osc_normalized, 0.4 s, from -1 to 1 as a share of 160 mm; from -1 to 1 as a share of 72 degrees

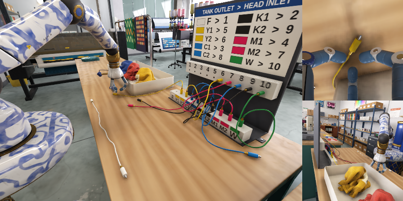R 493 365 849, 0 0 -100, 73 69 0, 24, tips 0 -20 133, 17 10 133, -17 10 132. Base. Camera 285 -487 1190, 41 80 -44, 88 -47 -3

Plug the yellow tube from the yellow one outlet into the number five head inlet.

[-0.001, -0.004, -0.162, 0.001, 0.004, 0.014, 0.66, 0.000, 0.000, 0.000, 0.000, 0.000, 0.000, 0.000, 0.000, 0.000, 0.000, 0.000, 0.000]
